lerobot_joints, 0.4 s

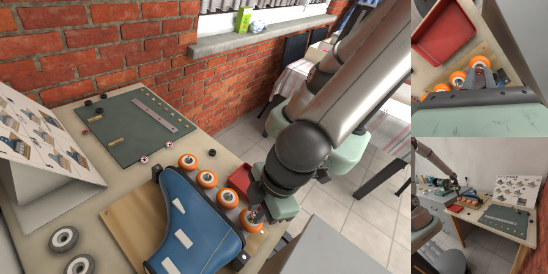R joints -33 31 -27 116 22 38 24, 486 83 101, 0 0 -100, 54 84 0, 20. Torso joints 525. Base. Camera 761 102 526, -59 -43 -69, -69 71 14
{"j1.pos": -33.0, "j2.pos": 30.7, "j3.pos": -27.2, "j4.pos": 116.1, "j5.pos": 22.1, "j6.pos": 38.3, "j7.pos": 24.4, "grip.pos": 18, "t1.pos": 525.5, "forward.pos": 0.0, "left.pos": 0.0, "turn_left.pos": 0.0}

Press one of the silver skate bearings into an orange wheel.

{"j1.pos": -30.4, "j2.pos": 30.3, "j3.pos": -24.1, "j4.pos": 116.2, "j5.pos": 19.9, "j6.pos": 37.4, "j7.pos": 15.1, "grip.pos": 0, "t1.pos": 525.0, "forward.pos": 0.0, "left.pos": 0.2, "turn_left.pos": 0.0}
